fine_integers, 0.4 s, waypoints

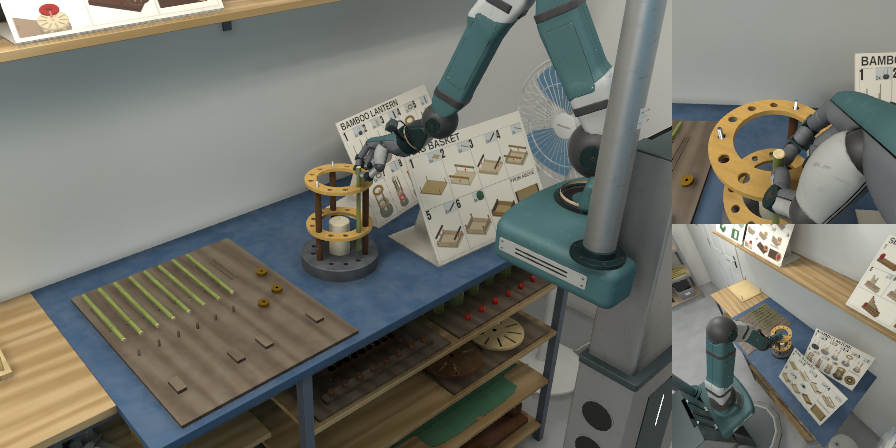R 518 190 1101, 21 57 -80, 94 -35 -1, 0, tips 17 36 106, 19 55 108, 7 45 63. Base. Camera -541 1129 1764, 68 -56 -48, -64 -77 -2
51820,19002,110058,-21983,-15173,-7348,0,1712,3566,10618,1861,5542,10782,673,4544,6289,0,0,0

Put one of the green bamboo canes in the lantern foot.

51885,18966,108999,-21985,-15174,-7345,0,1731,4253,10240,2001,4777,10312,675,4547,6250,-6,0,2
